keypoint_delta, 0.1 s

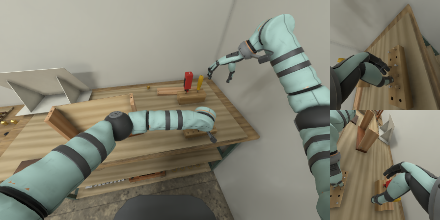R 235 267 441, 0 100 0, -91 0 42, 62, tips 12 2 105, 18 76 105, 4 77 105. L 183 492 344, -16 97 16, -70 0 -71, 15, tips 12 -26 105, 18 -53 105, 3 -53 105. Base. Head 0 42. Camera 580, 0 73 69, 100 0 0

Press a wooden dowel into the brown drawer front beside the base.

R500500500496500502504500499t500499500i500500500m500500500 L501509500497499497503499504t500501500i500500500m500500500 B500500500
